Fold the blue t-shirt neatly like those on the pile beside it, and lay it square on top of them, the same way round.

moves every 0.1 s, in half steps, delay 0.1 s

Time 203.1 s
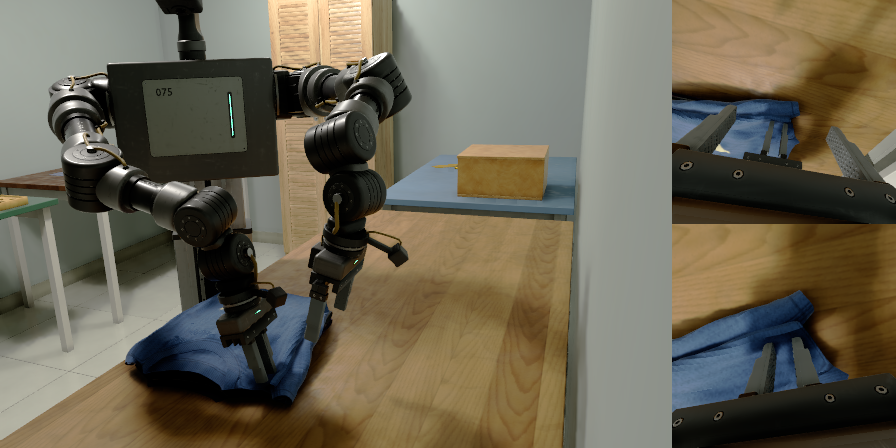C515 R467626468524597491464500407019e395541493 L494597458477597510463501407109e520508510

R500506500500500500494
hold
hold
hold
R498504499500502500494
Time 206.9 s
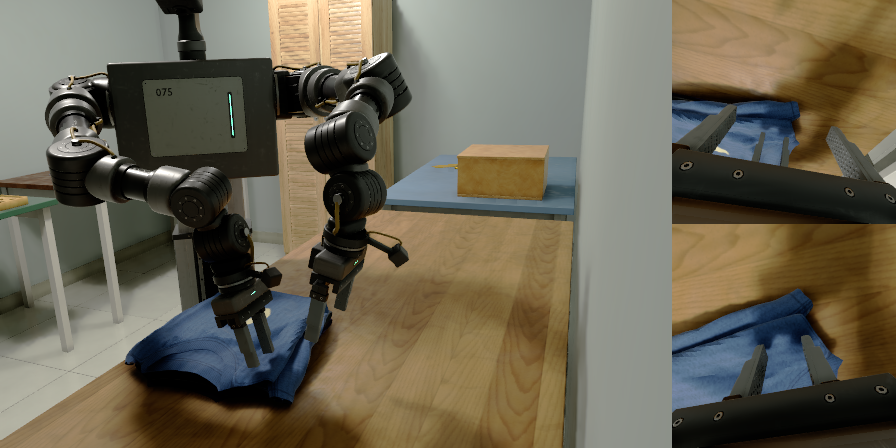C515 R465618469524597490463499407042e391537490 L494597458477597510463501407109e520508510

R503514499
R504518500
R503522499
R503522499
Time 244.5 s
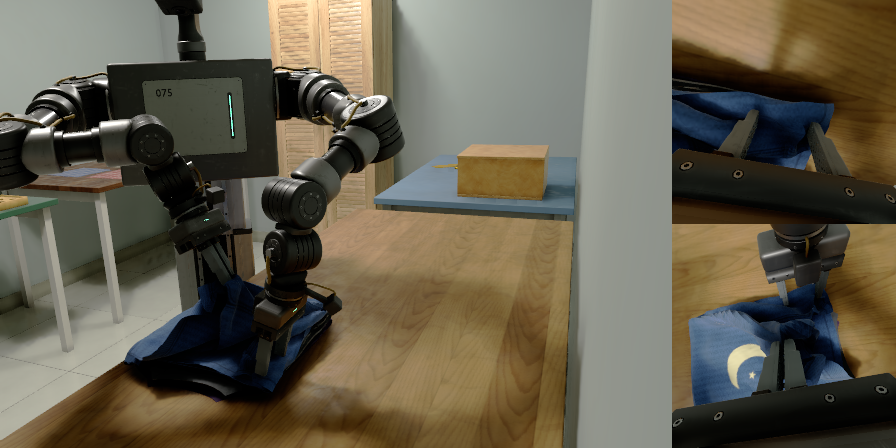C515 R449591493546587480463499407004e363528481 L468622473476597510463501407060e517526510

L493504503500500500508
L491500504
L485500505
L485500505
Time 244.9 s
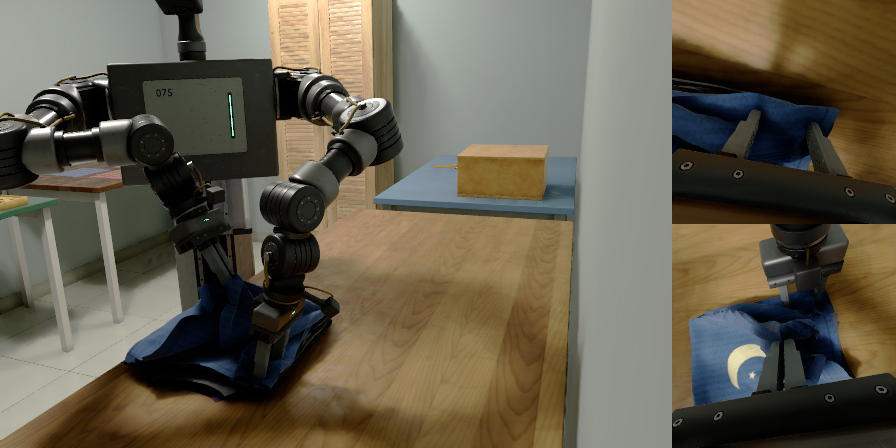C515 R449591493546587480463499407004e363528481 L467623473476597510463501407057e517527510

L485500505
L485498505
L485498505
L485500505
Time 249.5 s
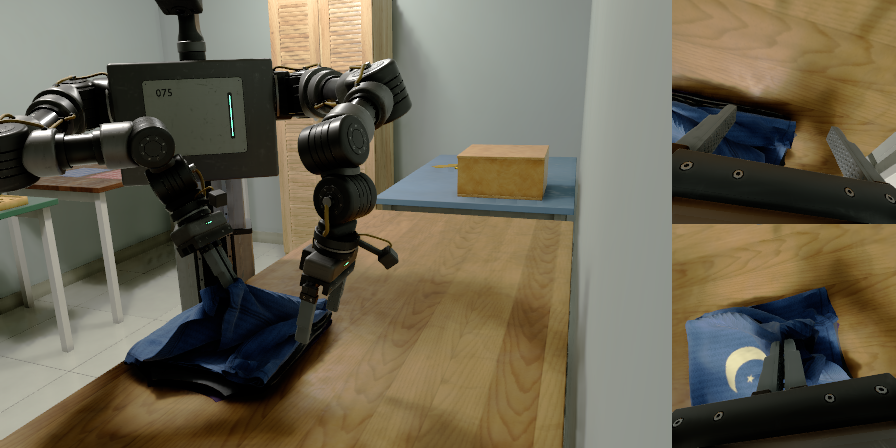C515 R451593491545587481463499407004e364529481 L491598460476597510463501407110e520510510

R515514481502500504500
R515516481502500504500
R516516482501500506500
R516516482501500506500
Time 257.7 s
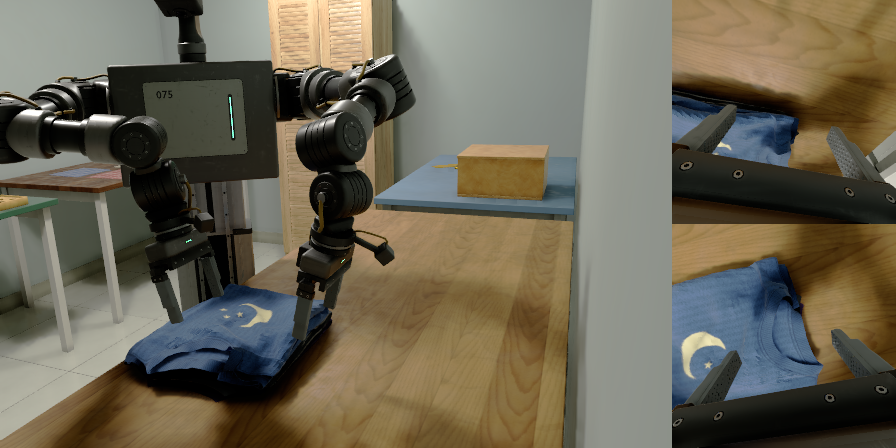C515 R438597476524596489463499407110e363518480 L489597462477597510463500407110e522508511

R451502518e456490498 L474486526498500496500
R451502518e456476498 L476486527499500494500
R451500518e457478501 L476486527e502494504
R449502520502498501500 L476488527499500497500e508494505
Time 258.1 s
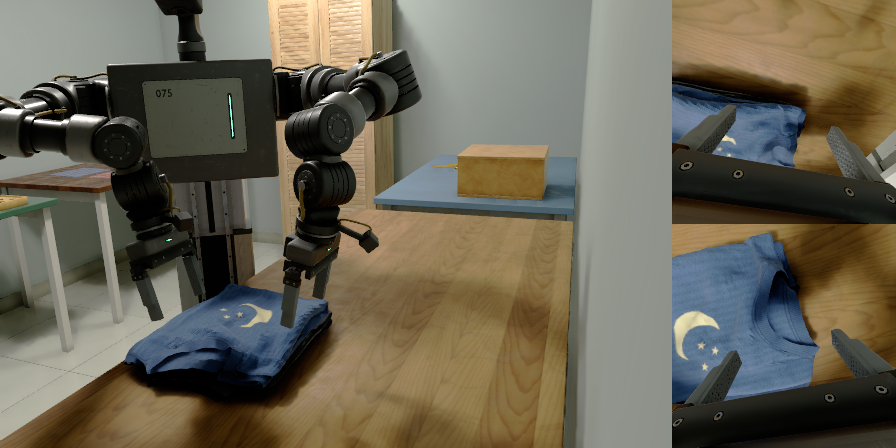C515 R428597480524596489463499407110e354516480 L484594467480598508463500407110e525506513

R448500519 L474486526498500496500
R448502519502500501500 L474486526498500496500
R449500520 L474484526498500496500
R451500521 L476486527499498497500
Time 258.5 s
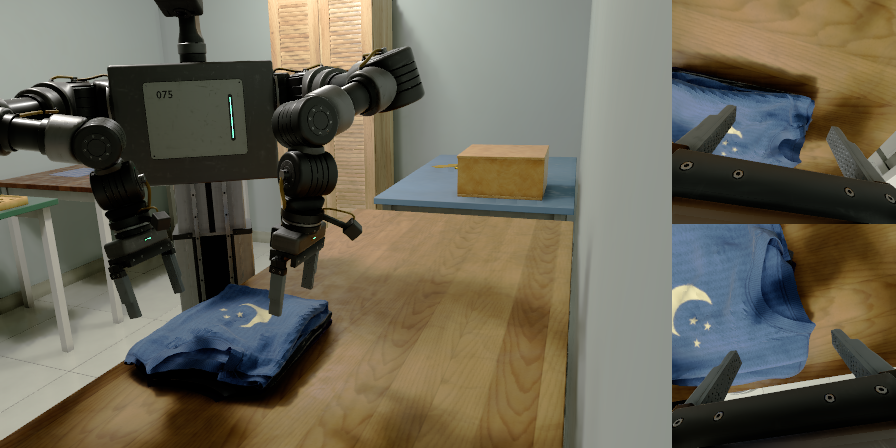C515 R418597484524597490463499407110e344515480 L479592472483598507463500407110e527504514

R451500518 L476488527500500496500
R451502518 L476488527499500494500
R451502518 L474486526
R448502519 L474484526498500496500
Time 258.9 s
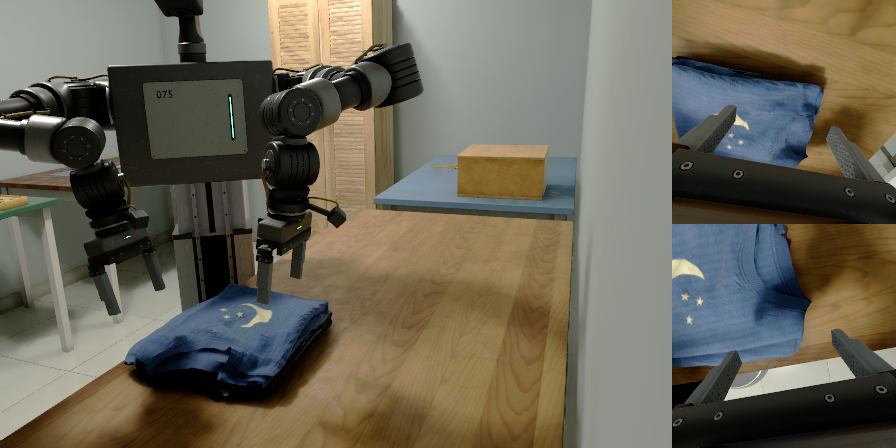C515 R408597488524597490463499407110e334516482 L474589478486599506463500407110e526502514

R449500520 L474484526498500496500e489476498
R449500520 L474486526498500496500e481462497
R451502518 L476488527500500496500
R453502518 L477488526500500496500
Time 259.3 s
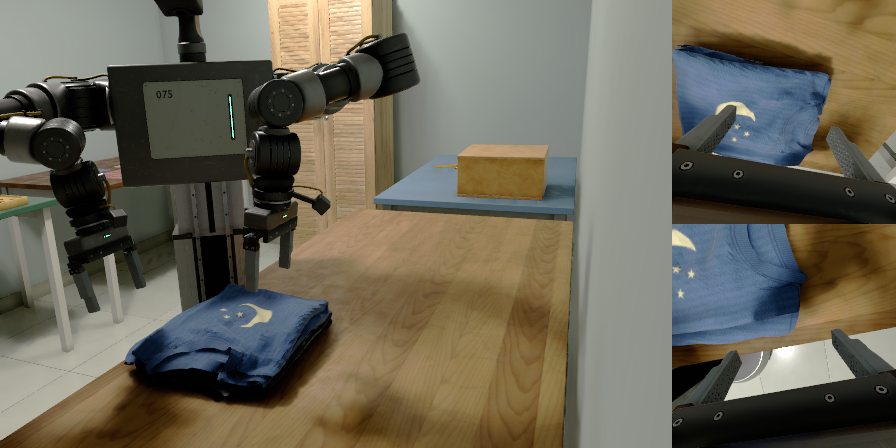C515 R397598493524597490463499407110e323516485 L469586483489599503463499407110e524498514

R462502516e463494514 L480488520499500497500
R471500512 L485492516
R481500507 L490494512
R488500504 L495496508500500500500
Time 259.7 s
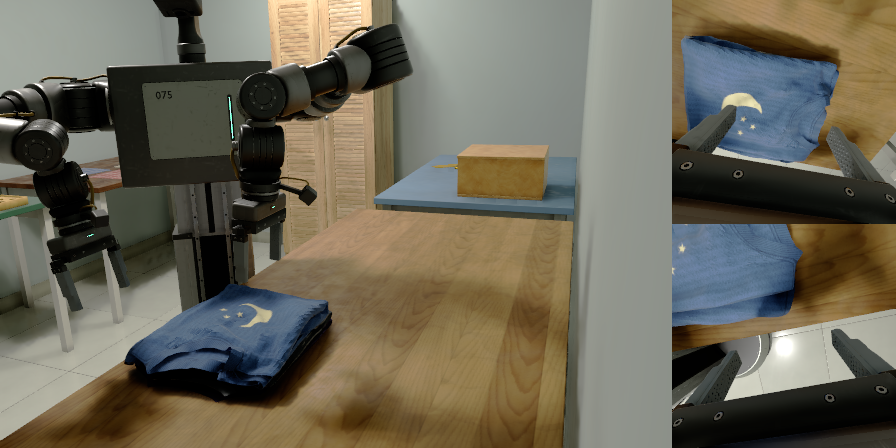C515 R388598496524597490463499407110e315516489 L464584488491600503463500407110e522495513

R493500503
hold
hold
L500500500
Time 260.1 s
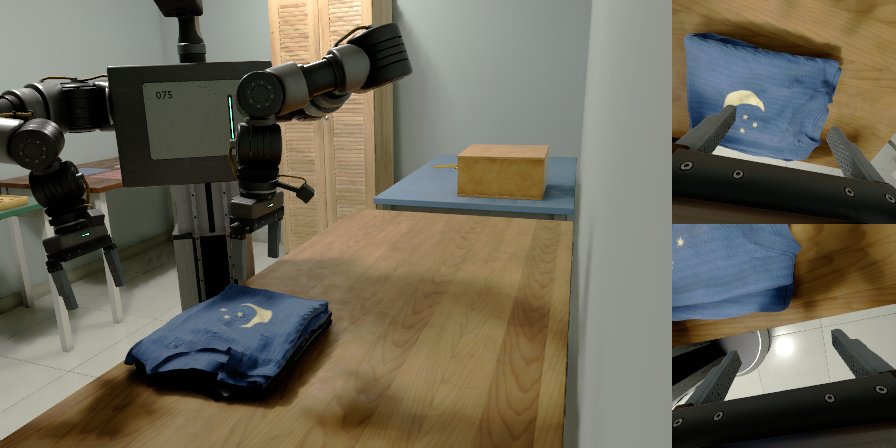C515 R387598497524597490463500407110e313516490 L464583489491600503463500407110e521495513

L500500500500500500494
L496500500
L493500500500500500487
L487502499
L481504497500500500494
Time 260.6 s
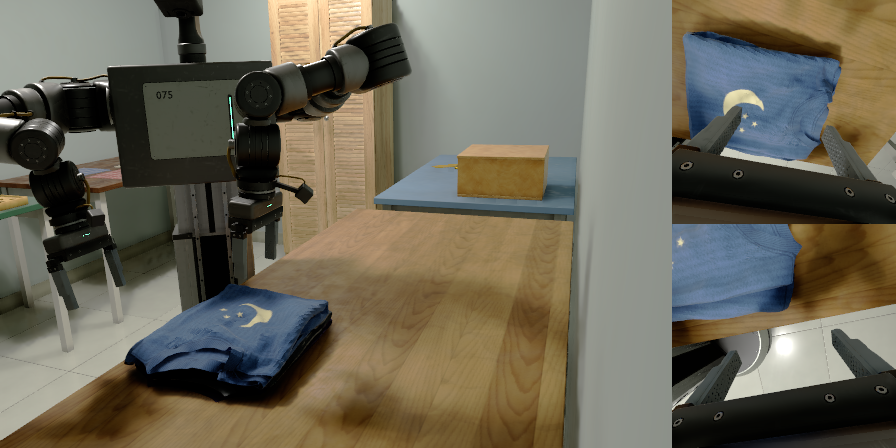C515 R387598497524597490463500407110e314516490 L463583489491600503463500407097e521495513

L472506499501500503500
L466506497501500503494
L462508497502500504500
R500500500 L457512497502500504494
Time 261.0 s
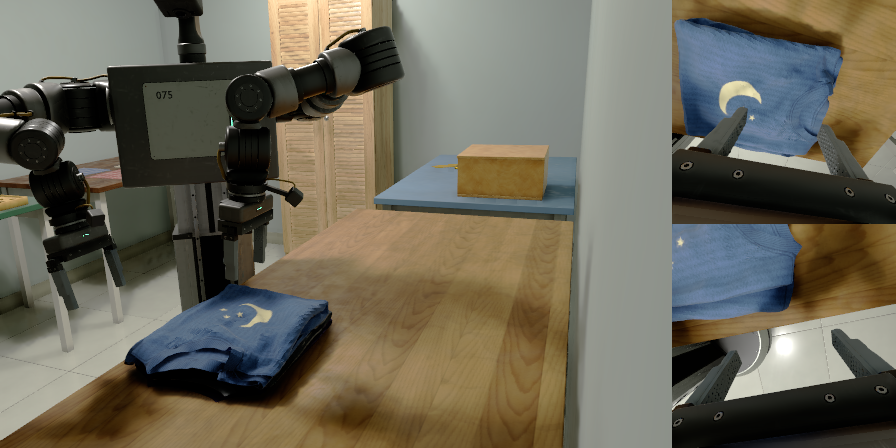C515 R387598497524597490463500407110e314516490 L457584489490599504463500407085e517496511

L454516497502500504500
L453516496502500504493
L454516497501500506500
L456518498500500504494
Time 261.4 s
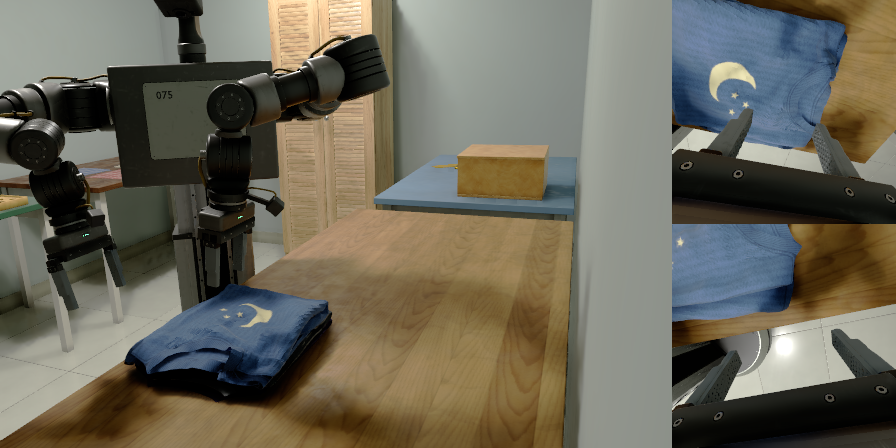C515 R387598496524597490463500407110e314516490 L448587488488599506463501407072e510500508

L458522499500500504500
L459522498501500506494e470516491
L461522499
L462522500502500504493
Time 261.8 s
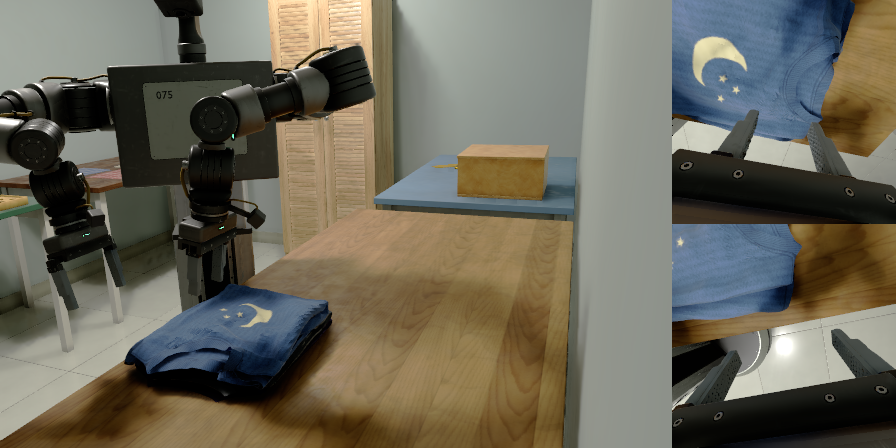C515 R387598496524597490463500407110e314516490 L439592488484599506463500407060e504504506

L464524501502500504500
L467526500501500506494
L467526500501500506500
L467526500502500504495
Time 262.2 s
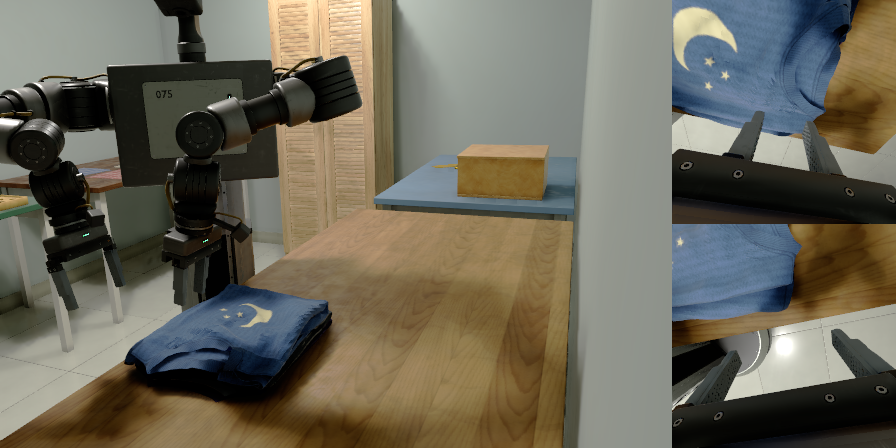C515 R387598496524597490463500407110e314516490 L431597487481598508463501407047e498508504

L469528500501500503500
L469532500
L471534501501500503500
L471536501
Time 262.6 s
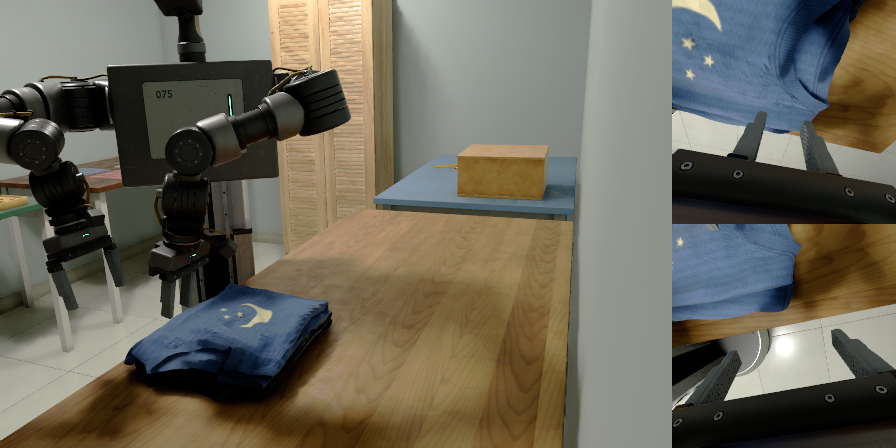C515 R387598496524597490463500407110e314516490 L425603487479597509463501407042e492514503

L475540503501500503500
L477540502501500503500
L479542503501500503500
L482540503
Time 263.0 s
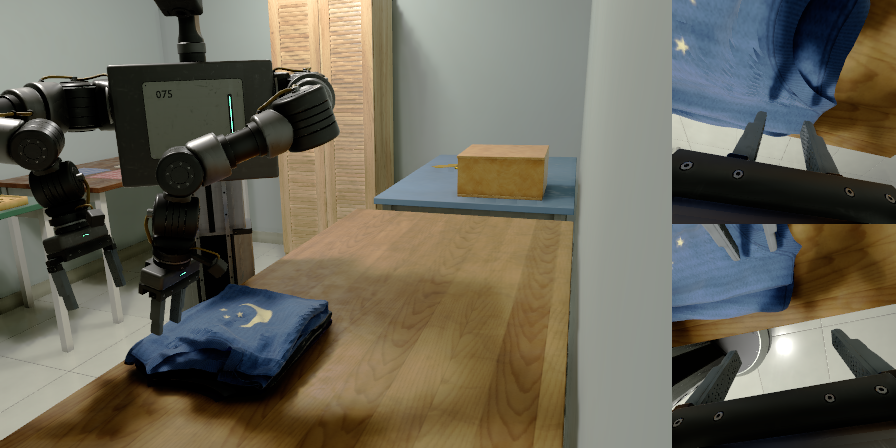C515 R387598496524597490463500407110e314516490 L419611488478597510463501407042e487520503

L488540504
L490540505
L491538504
L493532503
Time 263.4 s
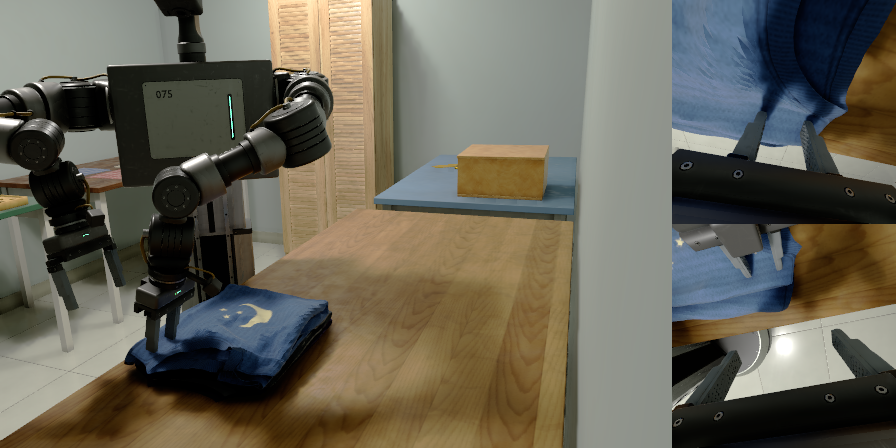C515 R387598496524597490463500407110e314516490 L416620489477597510463501407042e483527504

L496526502
L496522502e492510502
L496518502e494506501
L497514501
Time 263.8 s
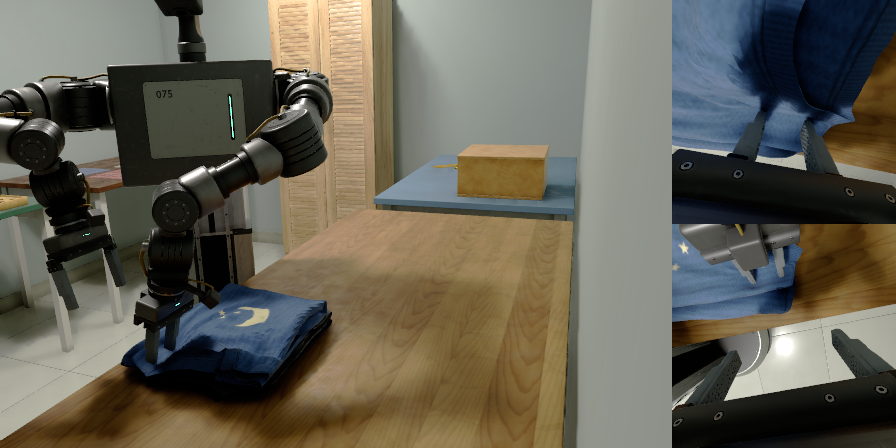C515 R387598497524597490463499407110e314516490 L415625489477597510463501407042e481530505

hold
hold
hold
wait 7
L499506502499500502495
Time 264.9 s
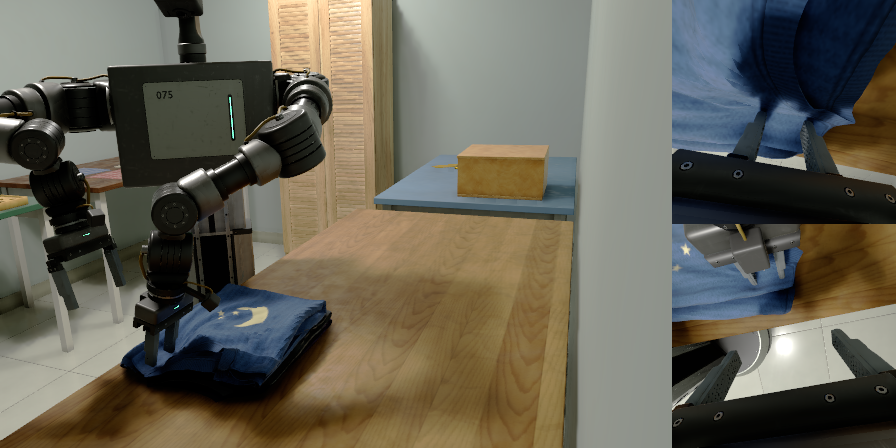C515 R387598497524597490463499407110e314516490 L415626489477597510463501407042e481531505

hold
hold
hold
L500506500500500500495
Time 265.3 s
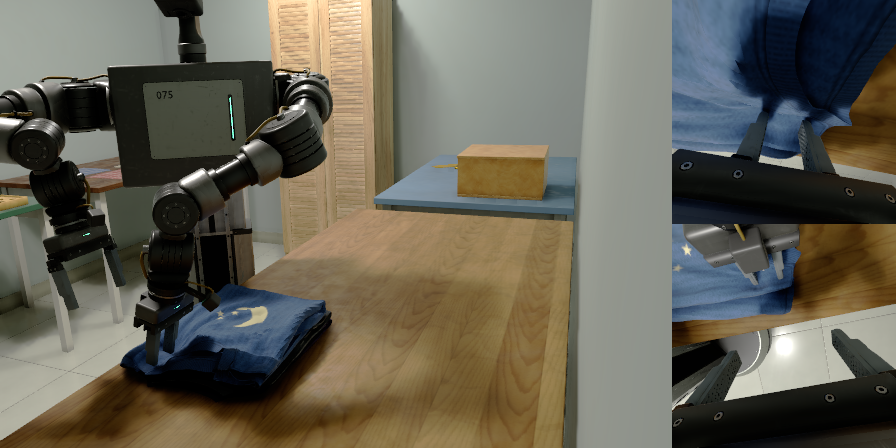C515 R387598497524597490463499407110e314516490 L415626489477597510463500407037e481531505

hold
L499506502500500500497
hold
L499506502500500500497
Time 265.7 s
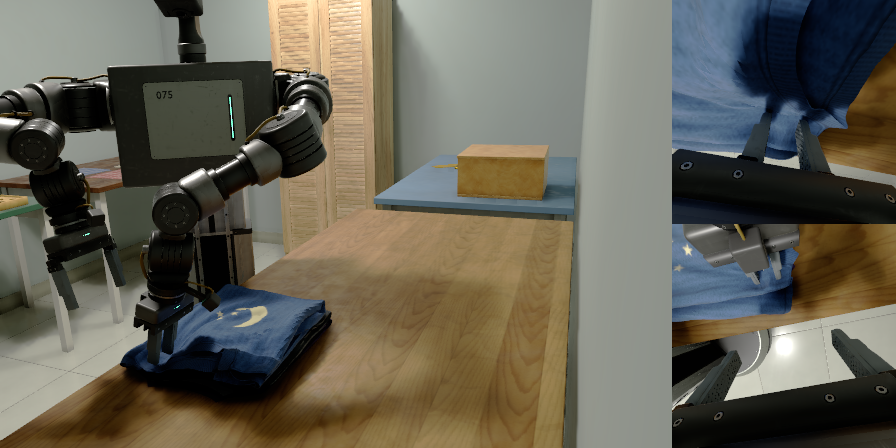C515 R387598497524597490463499407110e314516490 L415626489477597510463500407030e481531505

hold
L500506500500500500497
hold
L498506499499500502496
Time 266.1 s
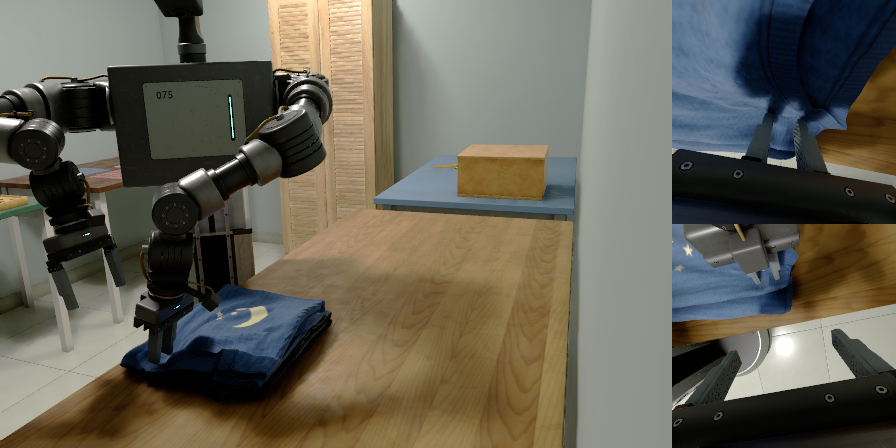C515 R387598497524597490463499407110e314516490 L415626489477597510463501407026e481531505

hold
hold
L499504502
L499506502502500501493
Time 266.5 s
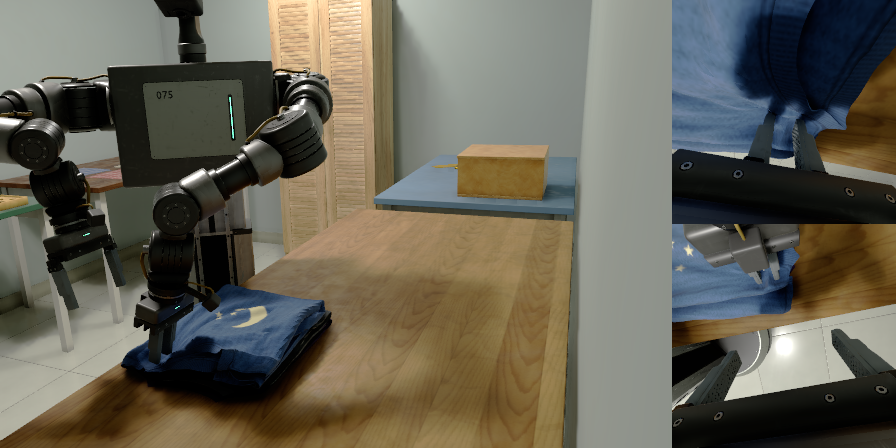C515 R387598497524597490463499407110e314516490 L415626489477597509463500407023e481531505

L501506503
L500506504500500500496
hold
L500504504500500500493
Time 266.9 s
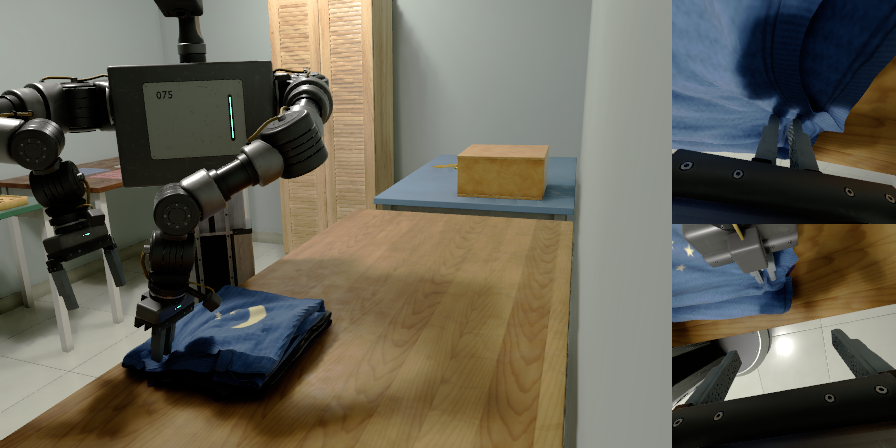C515 R387598497524597490463500407110e314516490 L415626489477597510463500407013e482531505

L501504506500500500493
hold
L501506503
hold
hold
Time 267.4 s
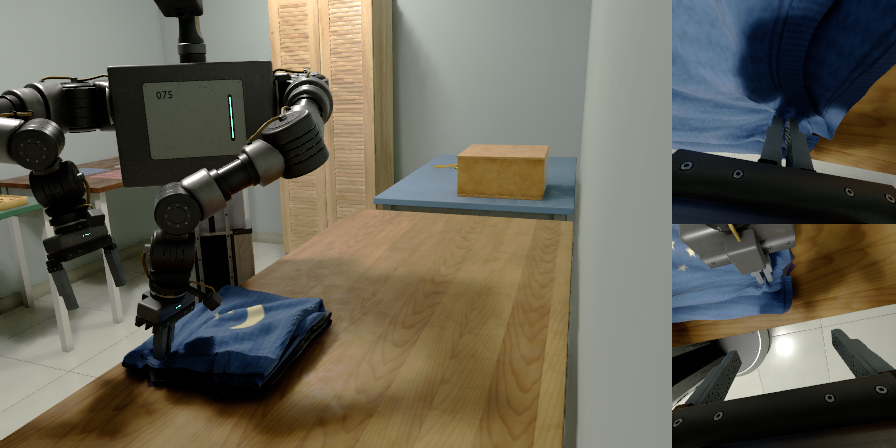C515 R387598497524597490463500407110e314516490 L415626490477597509463500407006e482531505

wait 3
L500500500
L502498501
L503492502502500501500
L504484500503500502490
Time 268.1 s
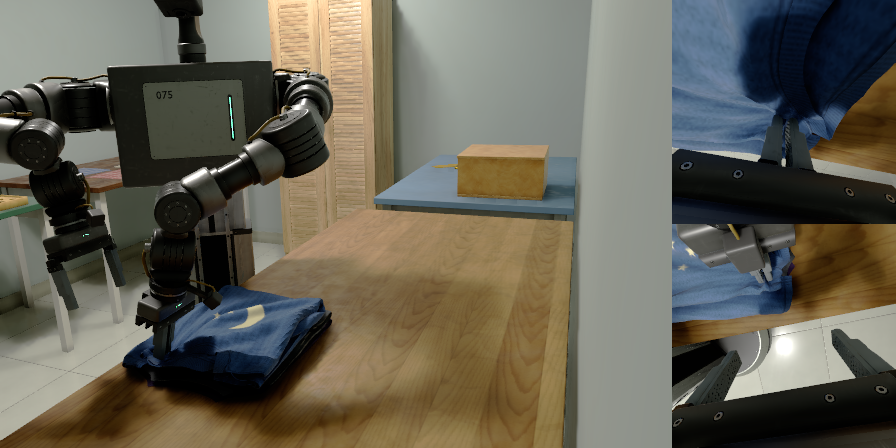C515 R387598497524597490463500407110e314516490 L415625490477597509463500407006e482531505

L507478500
L509476501501500503500
L508476498501500503500
L508476498502500504500
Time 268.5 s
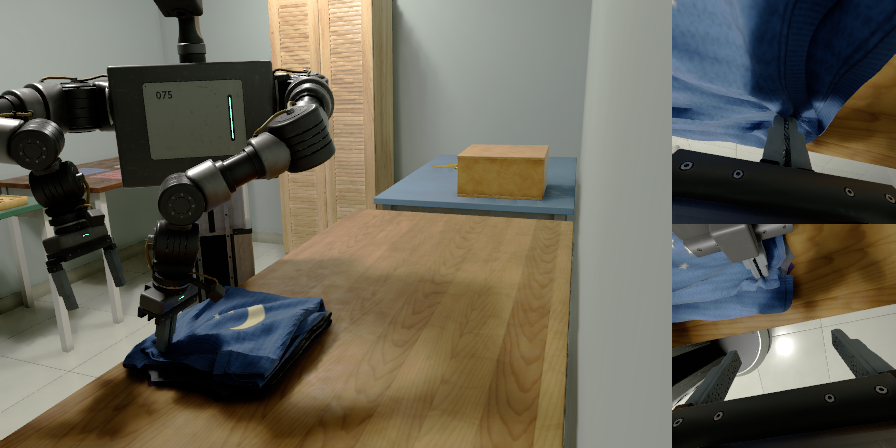C515 R387598496524597490463500407110e314516490 L417621490475596510463501407004e485528504

L510476499502500504500
L511476502502500504500
L511476502501500506500
L512476500503500507500
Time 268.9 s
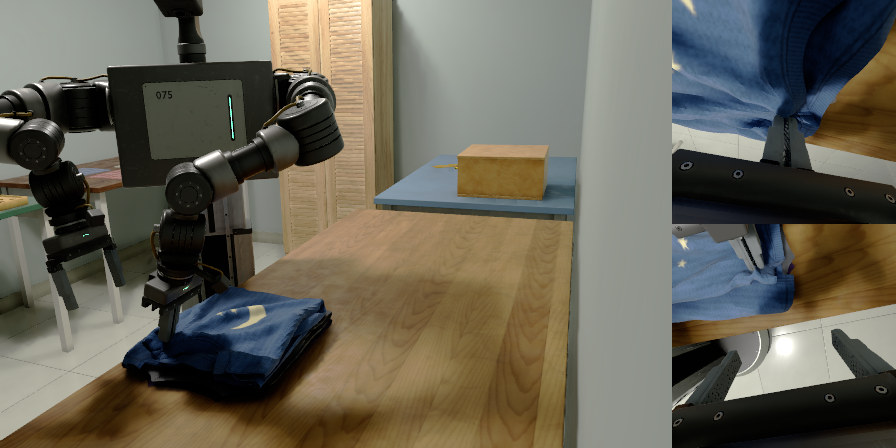C515 R387598496524597490463500407110e314516490 L419616490472595512463501407004e490526504

L513478501
L513480501502500504500
L509486501
L504492500
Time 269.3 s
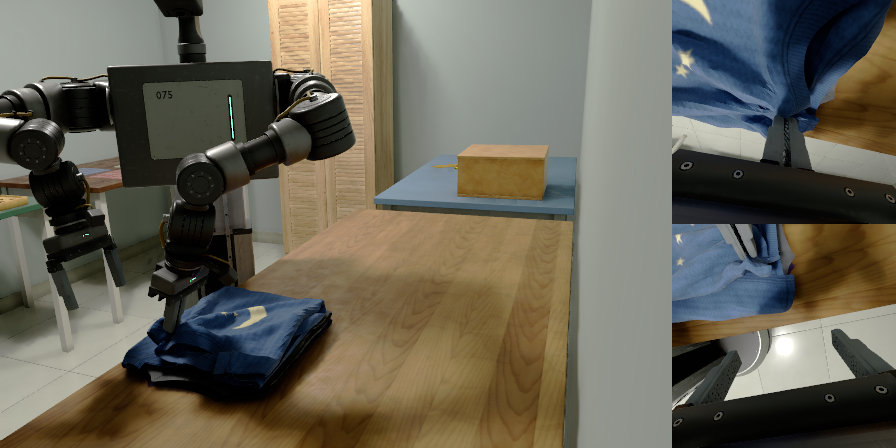C515 R387598496524597490463500407110e314516490 L421611490469594513463501407004e495523504

L503496499
hold
hold
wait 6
R503502499 L502498501501500503500
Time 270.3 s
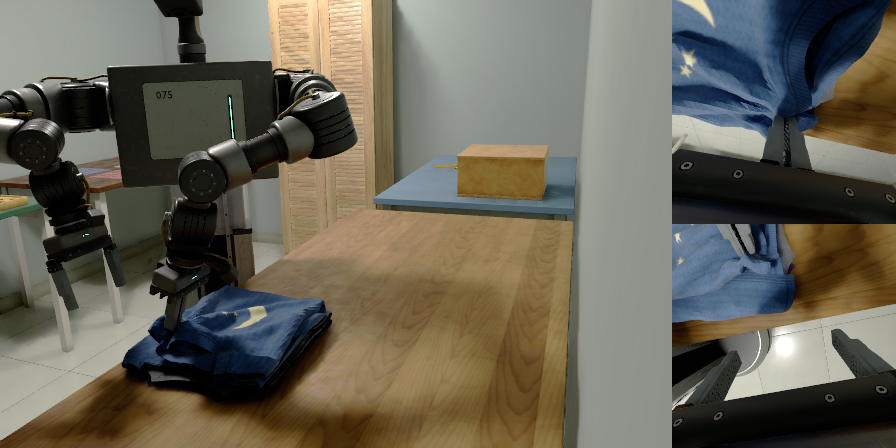C515 R387598496524597490463500407110e314516490 L422611490469594513463501407004e496523504

R504504500500500500495 L504496500
R511506502 L509492501
R516508501500500500490 L512490503501500503500
R519512500 L517486503502500504500
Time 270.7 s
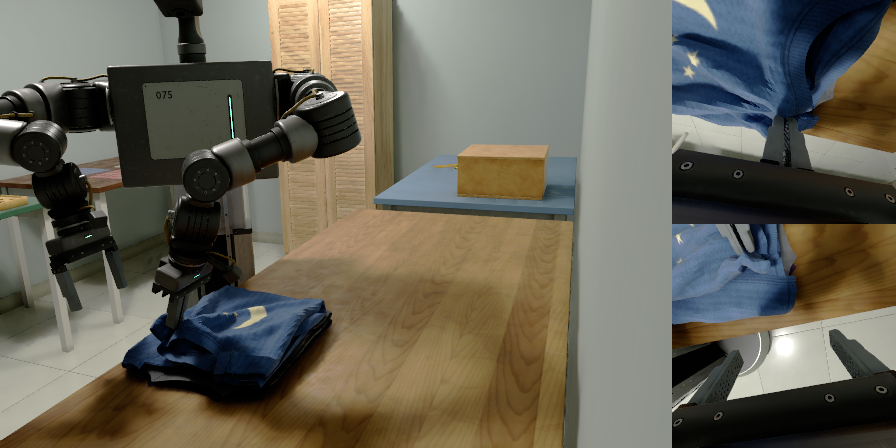C515 R388599497524597490463500407099e315516489 L423609490468594514463501407004e498523505

R522514499500500500494 L519484503502500504500
R525514502 L521482501502500504500
R525516502500500500493 L521484501502500504500
R525516502 L519484503501500506500
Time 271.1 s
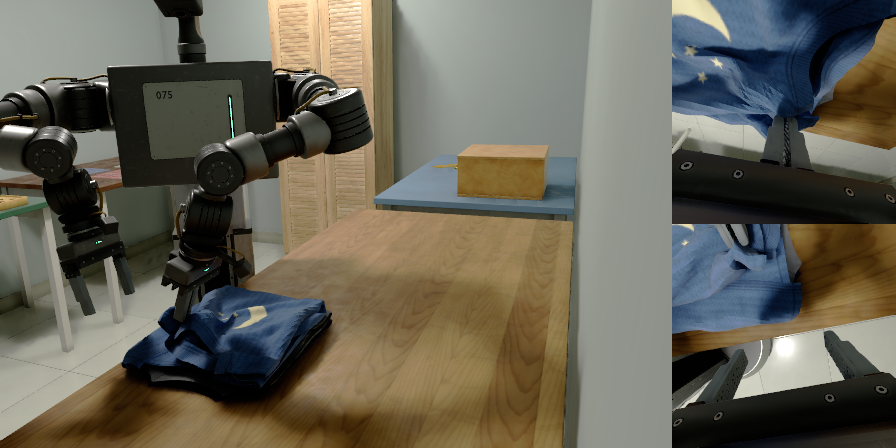C515 R393602497524597490463500407086e320519487 L427606490465592515463501407004e503521505

R524516499500500500494 L521482504501500506500
R526514500 L521482504501500506500
R525514502500500500494 L522482502502500504500
R525516502 L521482501504500505500e525488506
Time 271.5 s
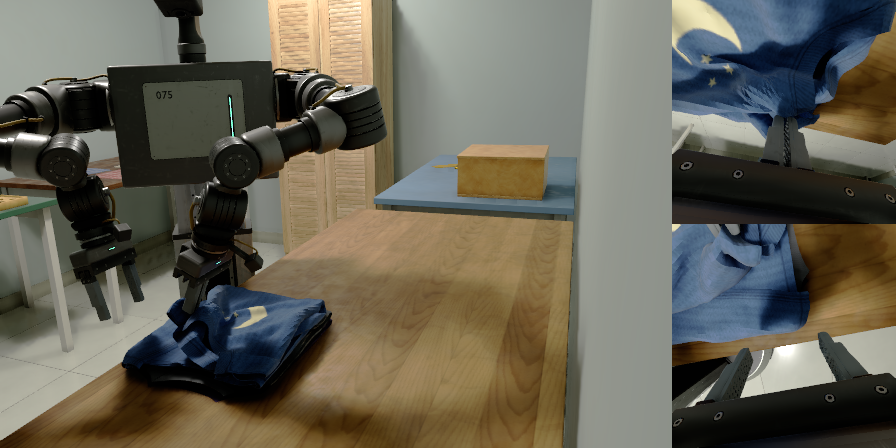C515 R398605496524597491463500407074e326522485 L431603491461591516463500407004e510520507

R525516502500500500494 L519482503504500505500e525486509
R523516501 L519484503502500504500
R524516499500500500494 L521482504501500506500
R526516500 L522482502501500506500
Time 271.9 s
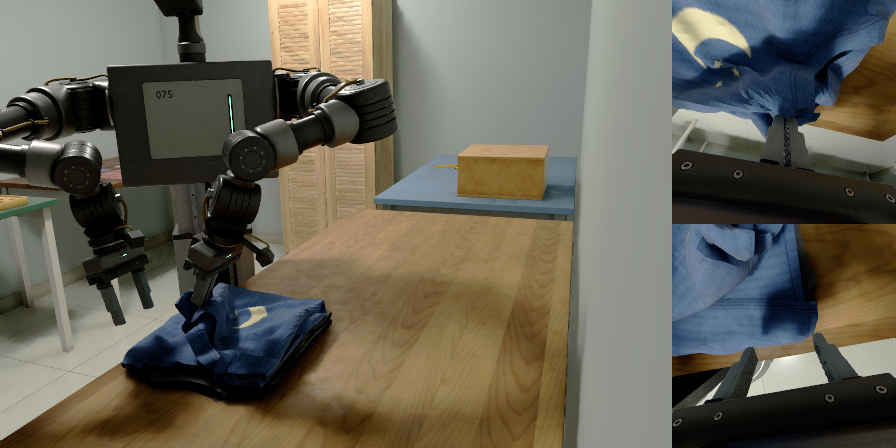C515 R403609496523597491463500407062e332525484 L435599491459589518463501407004e515518508

R526514500498500499496 L522482502501500506500
R525514502 L519484503502500504500
R523514501 L518484502502500504500
R519512500 L518486502502500504500
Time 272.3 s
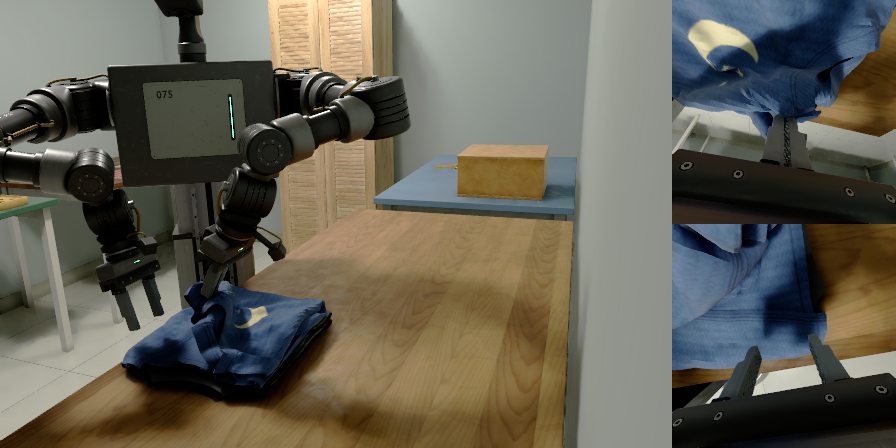C515 R409612496524597490463499407058e337528483 L440595492455588519463501407004e521517511

R516510501 L515488502
R512508500 L509492501501500503500
R507504500 L504494500
L502498501
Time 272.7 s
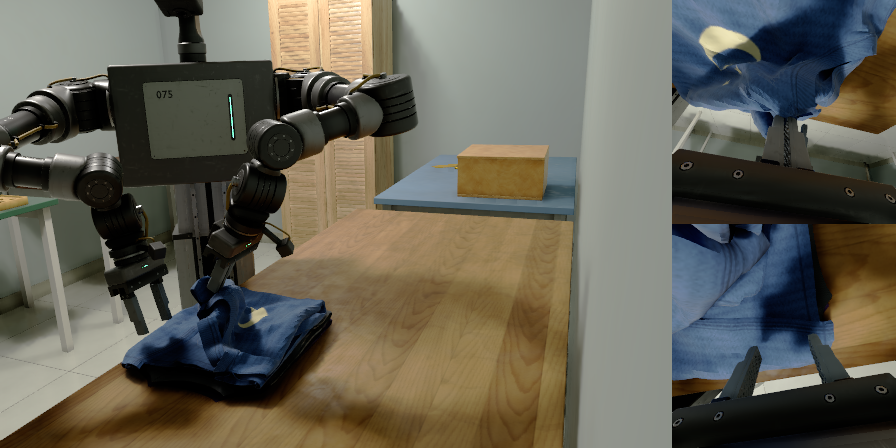C515 R412614496524597490463499407058e341530482 L443593492453586519463501407004e525516512

R500500500
hold
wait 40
R500504500500500500495
R501510498500500500490
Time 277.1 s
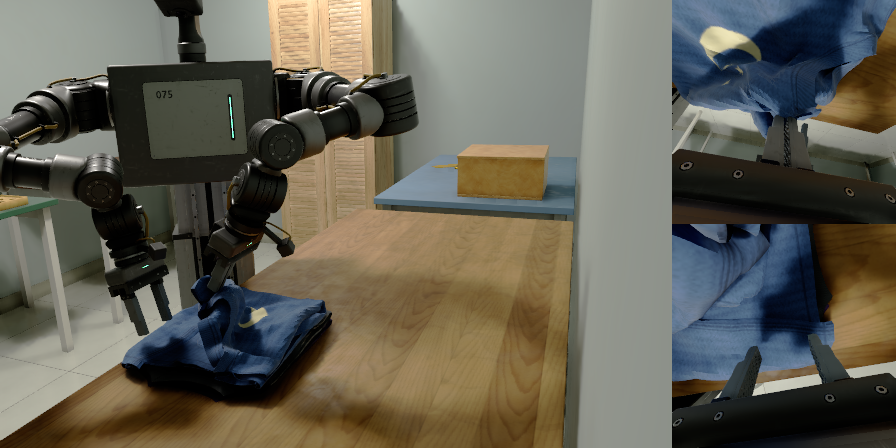C515 R412614496524597490463499407058e341530482 L443593492453586519463501407004e525516513

R499518497
R498522496500500500493
R498526496e496514502
R498526496
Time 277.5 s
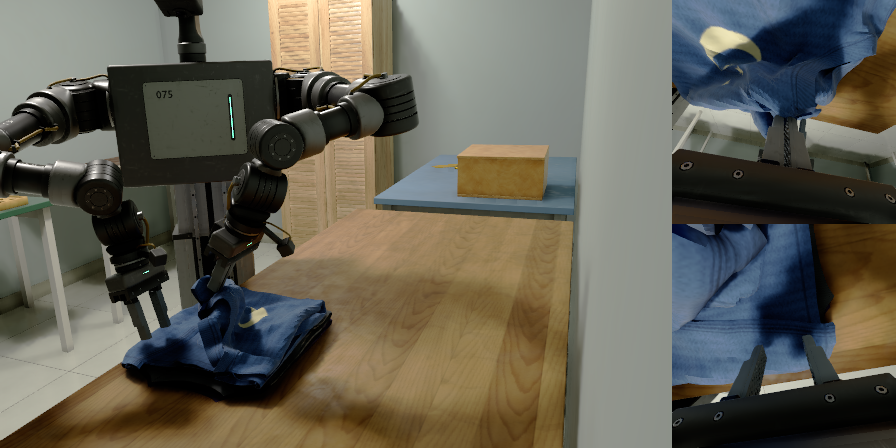C515 R412617496524597490463499407045e340533483 L443593492453586519463501407004e525516513

R499524497
R498522496
R499520497
R499514497
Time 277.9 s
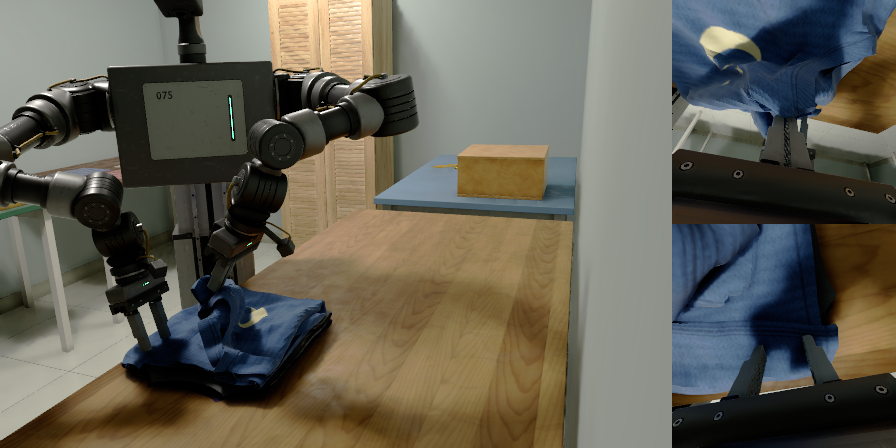C515 R411623495524597490463499407045e340536484 L443593492453586519463501407004e525516513

R502506497
R505502496
R509500496501500498500
R513500494
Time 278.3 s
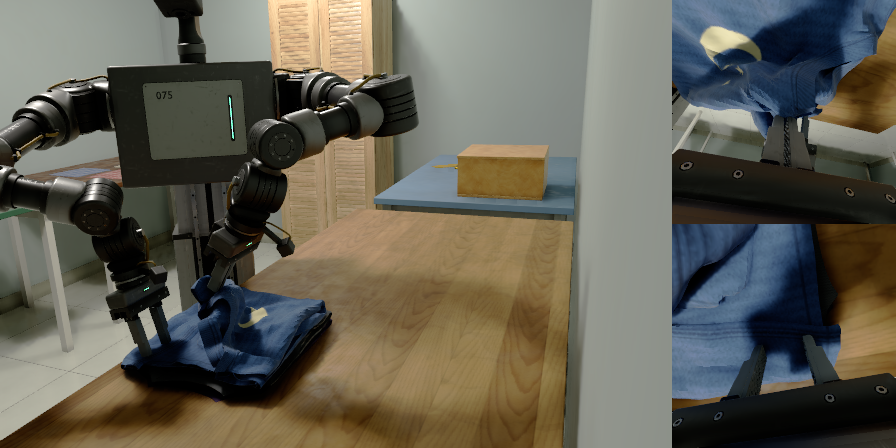C515 R412624494524597490463499407045e340538484 L443593492453586519463501407004e525516513

R514500492
R517498492
R516498494
R516500494
